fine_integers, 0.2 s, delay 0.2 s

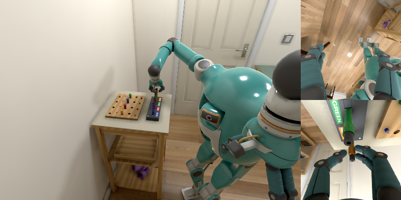R 268 -436 956, -23 -45 -86, 89 -45 0, 19, tips 0 -19 146, 12 17 146, -12 18 146. L 318 371 1203, 0 0 -100, 0 -100 0, 126, tips 0 75 145, 12 -74 147, -12 -74 147. Base. Camera 562 499 1525, -21 -81 -55, -97 26 -1
26790,-43629,95582,23814,14572,-6451,1890,0,-1853,14562,1151,1718,14646,-1152,1776,14630,31756,37087,120277,31400,4,4,12610,0,7514,14545,1152,-7403,14656,-1152,-7403,14656,0,0,0

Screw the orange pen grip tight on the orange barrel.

26806,-43581,95538,23987,14378,-6505,1034,0,-1353,14562,1152,1218,14646,-1151,1376,14630,31754,37073,120276,31401,4,2,12610,0,7514,14545,1152,-7403,14656,-1151,-7403,14656,-11,-11,0
